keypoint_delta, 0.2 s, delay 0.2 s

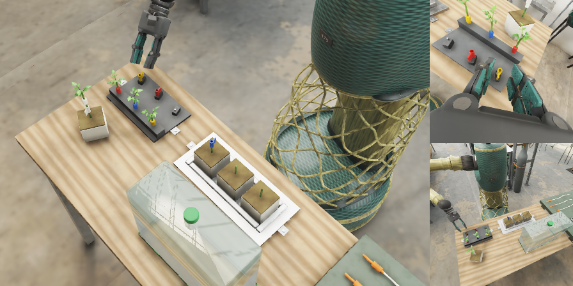R -232 1162 1072, -34 66 -67, -89 0 45, 36. Camera 1248, 0 84 55, 100 1 0

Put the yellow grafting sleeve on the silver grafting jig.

R487527474
